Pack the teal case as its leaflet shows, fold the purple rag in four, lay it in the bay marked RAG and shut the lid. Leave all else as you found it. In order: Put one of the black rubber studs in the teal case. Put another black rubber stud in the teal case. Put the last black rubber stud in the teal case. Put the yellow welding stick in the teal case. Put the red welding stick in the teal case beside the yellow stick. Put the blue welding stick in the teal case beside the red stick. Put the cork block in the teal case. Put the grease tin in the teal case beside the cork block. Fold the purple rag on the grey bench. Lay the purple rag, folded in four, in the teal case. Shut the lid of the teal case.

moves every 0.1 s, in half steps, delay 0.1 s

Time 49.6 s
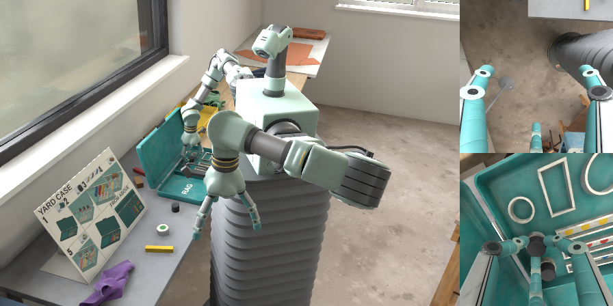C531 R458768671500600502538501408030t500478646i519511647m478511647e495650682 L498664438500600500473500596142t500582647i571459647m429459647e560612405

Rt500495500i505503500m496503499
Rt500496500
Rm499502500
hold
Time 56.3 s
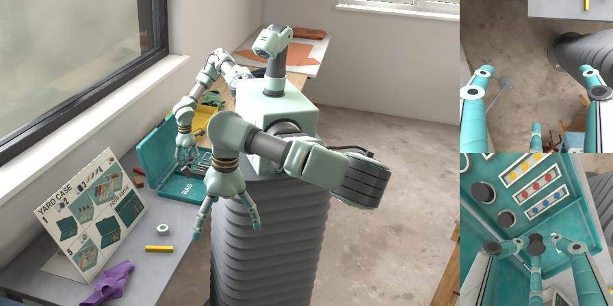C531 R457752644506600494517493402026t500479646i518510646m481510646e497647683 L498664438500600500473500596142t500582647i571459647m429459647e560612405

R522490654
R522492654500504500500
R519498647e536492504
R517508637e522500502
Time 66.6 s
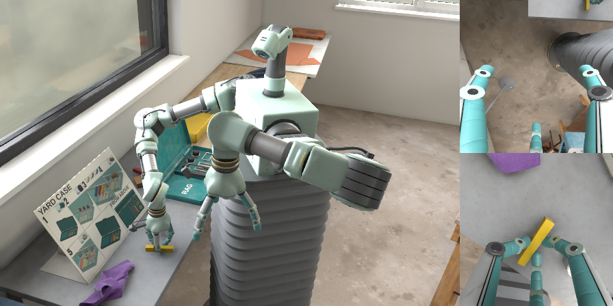C531 R442770524500600500500500600022t500480647i515510648m483510647e429678584 L498665437500600500473500596142t500582647i571459647m429459647e560612406

Rt500503499i497498498m501499499
Rt500507498i495495497m506497498
hold
R502488502m504497498
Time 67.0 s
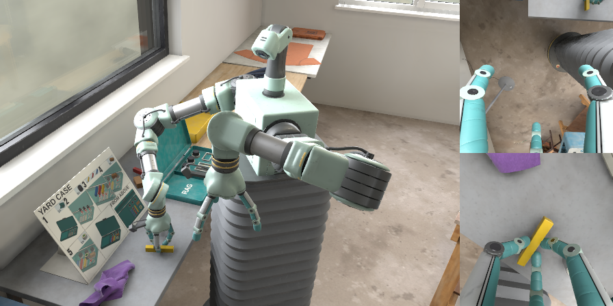C531 R442770524500600500500500600018t500480647i512508647m485509646e429678584 L498665437500600500473500596142t500582647i571459647m429459647e560612406

R502470502i496495497
R502446511m501497499
R503428527498502500500
R508426558
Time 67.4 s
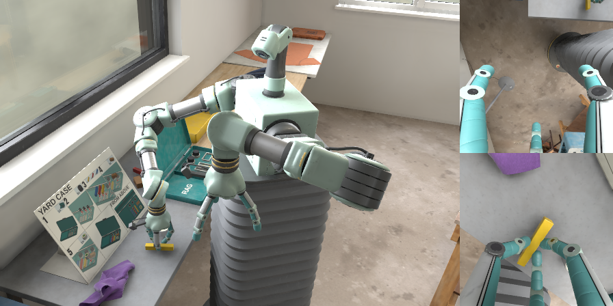C531 R442765524500600500500500600017t500480647i511508647m487509645e427674586 L498665437500600500473500596142t500582647i571459647m429459647e560612406

R516442598498504500500
R522462632500506498500i495496497m503498498
R527482651500508498500e507476635
R530492657500508498500e518480641
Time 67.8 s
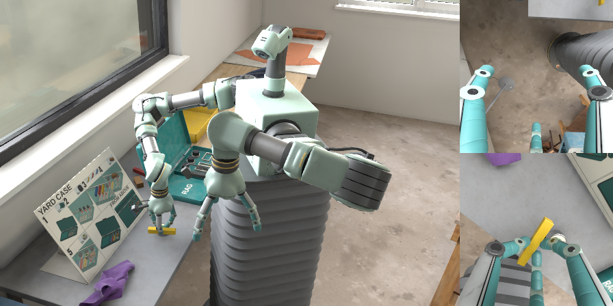C531 R444756540500600499502501600017t500480647i511508646m487509645e426667604 L498665437500600500473500596142t500582647i571459647m429459647e560612406

R530500655500508500500e530486643
R532502656500508500500e542486645
R534502654500508500500i497495498m501497500e554486645
R536502654500508500500e566482645
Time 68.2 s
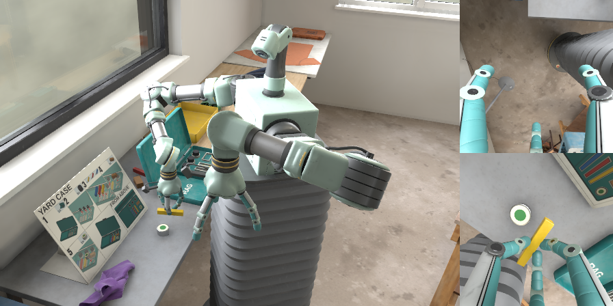C531 R449756565500600499507501600016t500480647i510509646m488509645e432665628 L498665438500600500473500596142t500582647i571459647m429459647e560612405

R538500655500508500500e585484653
R541500653500510500500e607490655
R543498653502510502500e629492656
R545496652502510502500e645484647
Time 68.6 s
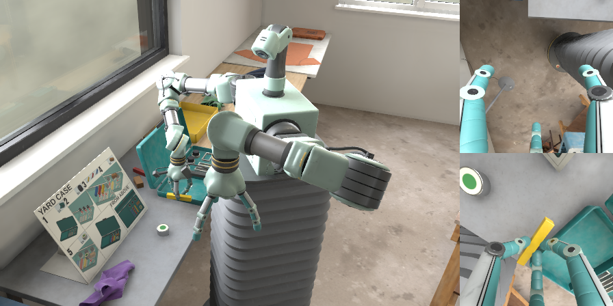C531 R455757590500600499512501599016t500480647i510509646m487509645e449663654 L498665438500600500473500596142t500582647i571459647m429459647e560612405

R547494652503508505500e657474635
R547492652503510505500
R549490651503510505500
R551488649503510505500
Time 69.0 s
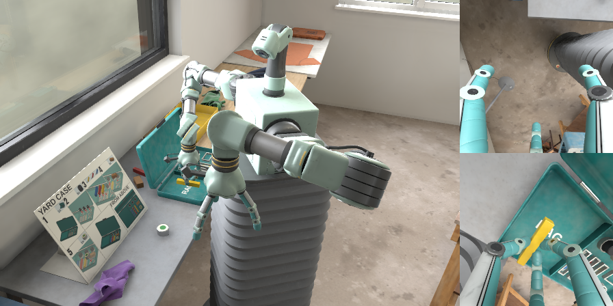C531 R461756612498600500516501599016t500480647i510509646m487509645e468660671 L498664438500600500473500596142t500582647i571459647m429459647e560612405

R554486647503510507500
R558486648503510507500
R558488648503510509500e659432532
R558492644503510509500e643438517
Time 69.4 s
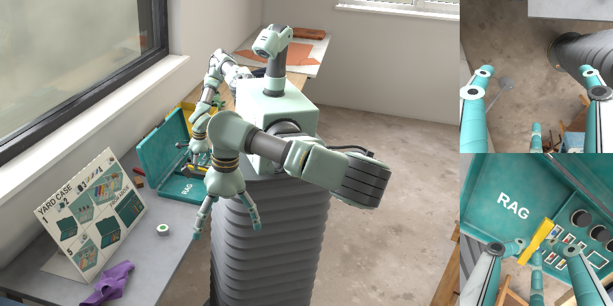C531 R469755636495600501522500598016t500480647i510509646m487509645e495649682 L498664438500600500473500596142t500582647i571459647m429459647e560611405

R555500637503510509500e621448507
R547510616503508507500i498494498
R536522585503506505500
R522524550
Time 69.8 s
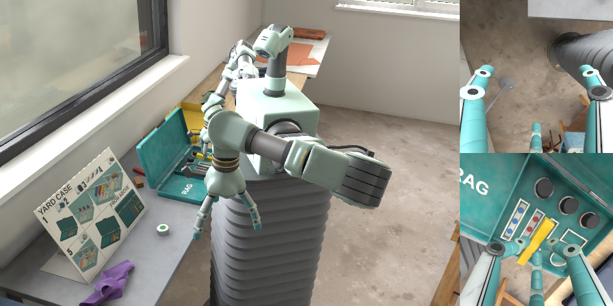C531 R479755661491600503528500596016t500480647i510508646m488508645e518639684 L498664438500600500473500596142t500582647i571459647m429459647e560611405

R510518524502502502500i496496498
hold
hold
hold
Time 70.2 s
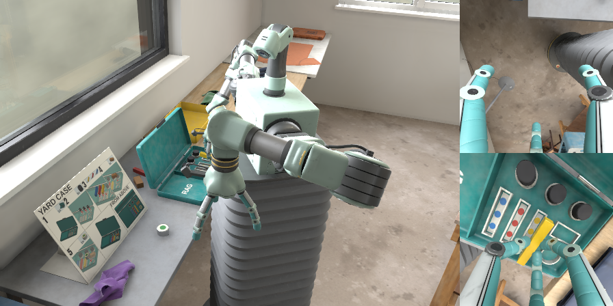C531 R481758665490599504529499596016t500480647i510509646m488508645e518640684 L498664438500600500473500596142t500582647i571459647m429459647e560611405

hold
hold
hold
R501498496
hold
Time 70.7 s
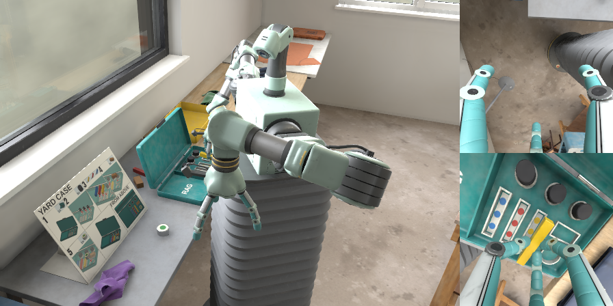C531 R481758665490599504529499596016t500480647i510509646m487508645e518640684 L498664438500600500473500596142t500582647i571459647m429459647e560611405

hold
hold
Ri497494498m502498499
hold
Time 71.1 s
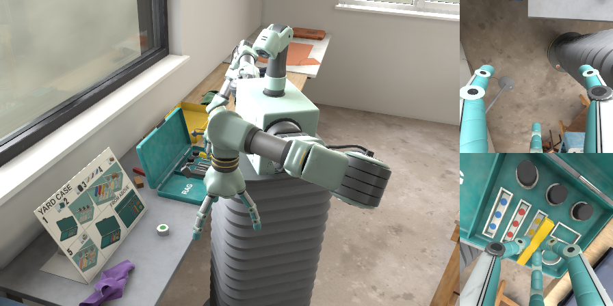C531 R481758665490599504529499596016t500480647i510509646m487508645e518640684 L498664438500600500473500596142t500582647i571459647m429459647e560611405

hold
R498520498492496501500
R496542497486494502500
R496552497486494502500
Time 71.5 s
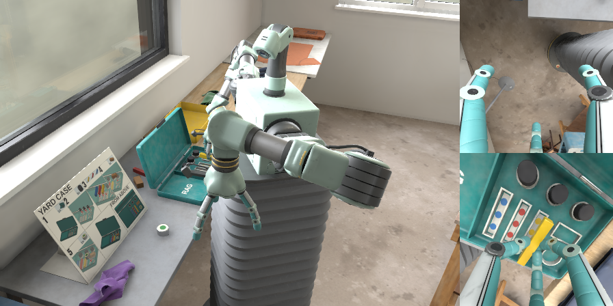C531 R481760664489599502528501596016t500480647i510508646m488509645e518641684 L498664438500600500473500596142t500582647i571459647m429459647e560611405

R498544500
R502528498
R508514499498500500500
R506510499496500489500
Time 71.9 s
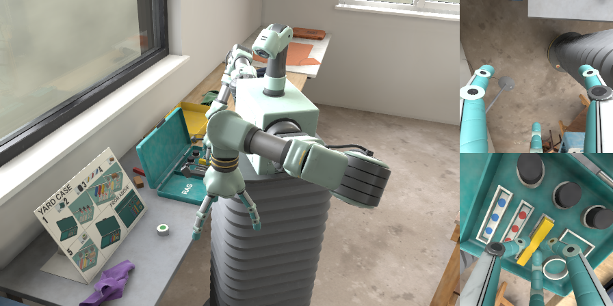C531 R480767664489599496526506596016t500480647i510508646m488509645e511645684 L498664438500600500473500596142t500582647i571459647m429459647e560611405

R502510500494500479500
R496510499494500479500
hold
hold
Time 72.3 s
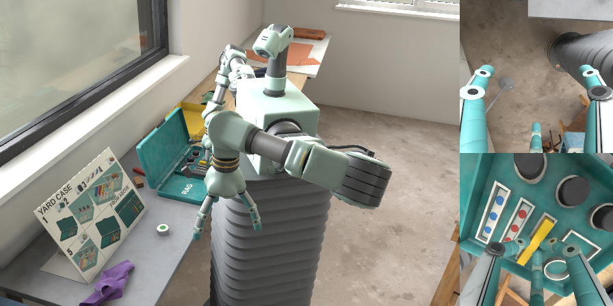C531 R480769664498600493527507596016t500480647i510508646m488508645e504645684 L498664438500600500473500596142t500582647i571459647m429459647e560611405

hold
R504498499
hold
hold
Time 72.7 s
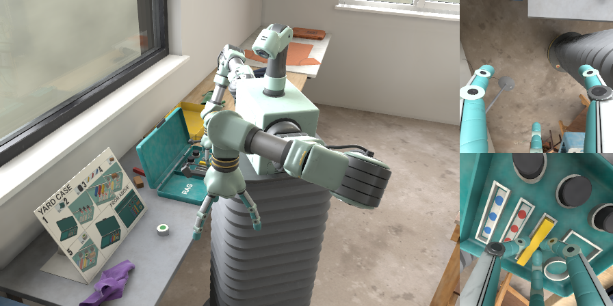C531 R480769664499600493527507596016t500480647i510508646m488508645e503645684 L498664438500600500473500596142t500582647i571459647m429459647e560611405

hold
Rt500505497i497496497m501498499
Rt500503499i498498499m500499500
Rt500500501i501500500m499500500
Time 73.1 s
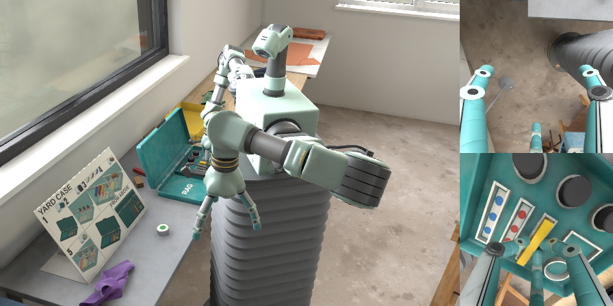C531 R480769664500600493527507596016t500480647i510508646m488508645e503645684 L498664438500600500473500596142t500582647i571459647m429459647e560611405

Rt500498500i502501500m498501500
Rt500497499i503501500m497502500
Rt500496499i504502500m496502500
Rt500494500i510505501m492504501
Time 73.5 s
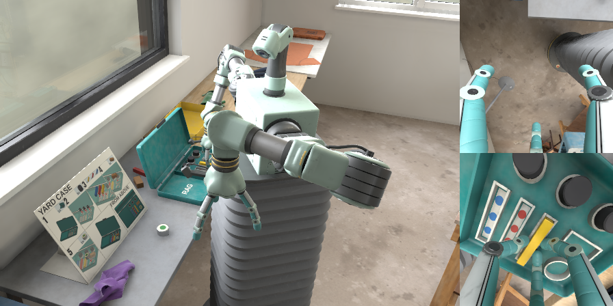C531 R480769664499600493527507596022t500476647i513510646m485510645e503645684 L498664438500600500473500596142t500582647i571459647m429459647e560611405

Rt500496500i510504501
Rt500499500i509503501m494502501
Ri507502500
Ri506502500
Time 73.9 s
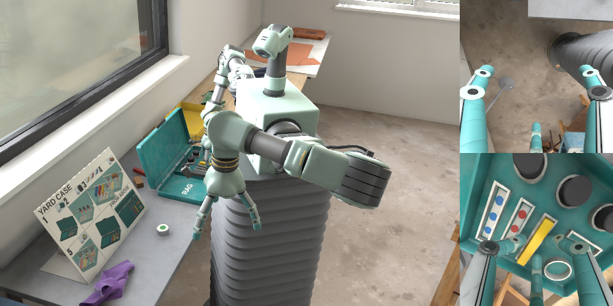C531 R480769664499600493527507596036t500473647i522513647m478513646e503645684 L498664438500600500473500596142t500582647i571459647m429459647e560611405

R502486500i501500500
R502466500
R496436497t500500499i498499500
R489408492498500502500
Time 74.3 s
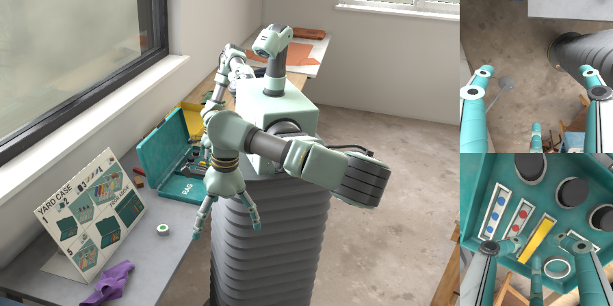C531 R480765664499600493527507596037t500473647i524513646m478513646e506642684 L498664438500600500473500596142t500582647i571459647m429459647e560611405

R469386482495500505500
R450370473493500507500
R431366466492500511500
R418366459492498511500
